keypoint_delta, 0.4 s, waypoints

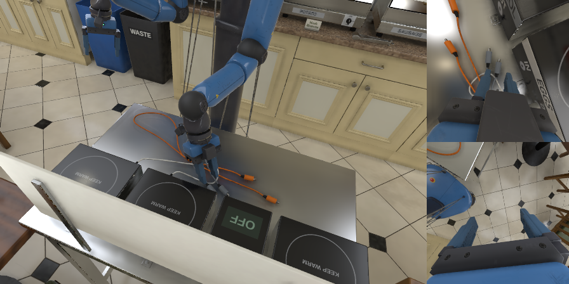R -386 497 912, -16 98 -14, -90 -20 -38, 94. L 27 624 452, 23 92 -32, -81 0 -59, 32. Base. Camera 680, 5 73 69, 100 -7 0

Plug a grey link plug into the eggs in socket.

R500500500 L508539485506499505494499498 B500500500
